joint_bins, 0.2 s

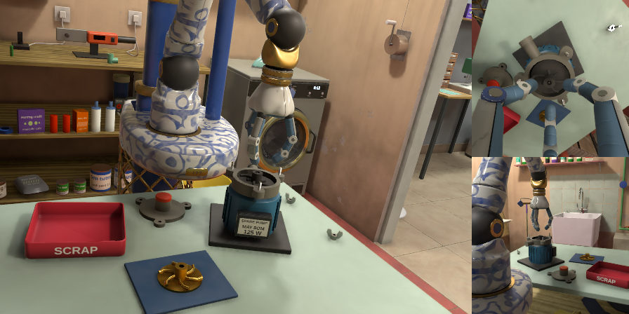R joints -2 19 13 102 -6 60 4, 487 95 180, 0 -1 -100, 97 23 0, 43, tips 0 -30 147, 26 15 147, -26 15 147. Torso joints 515. Base. Camera 1257 -263 486, -87 34 -35, 31 94 14

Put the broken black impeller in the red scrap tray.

128 131 127 131 127 122 128 60 128 132 128 124 126 128 133 125 128 128 128 128 128
